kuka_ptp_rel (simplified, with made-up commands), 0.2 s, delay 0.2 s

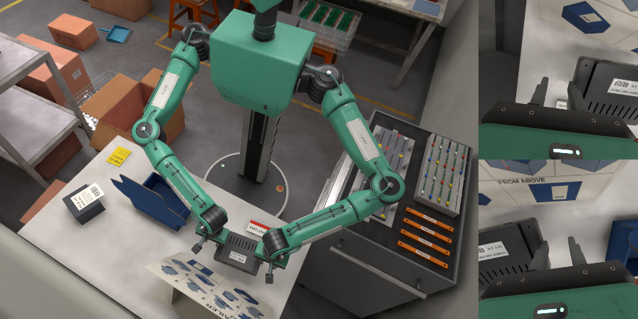R joints 71 2 -91 67 71 -82 66, 616 80 133, 2 -3 -100, 3 -100 3, 37. L joints 72 48 -93 92 76 -75 48, 604 301 137, 0 3 -100, 3 -100 -3, 37. Torso joints 759. Base. Camera 955 277 1249, -53 -19 -82, -41 91 5

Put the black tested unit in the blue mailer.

R: PTP_REL {A1 -0.92, A2 5.26, A3 -0.16, A4 8.69, A5 -1.26, A6 -0.84, A7 4.75}
R: GRIP(40.3)
L: PTP_REL {A1 -0.67, A2 -1.33, A3 -0.24, A4 3.99, A5 -2.03, A6 -0.91, A7 4.07}
L: GRIP(40.5)
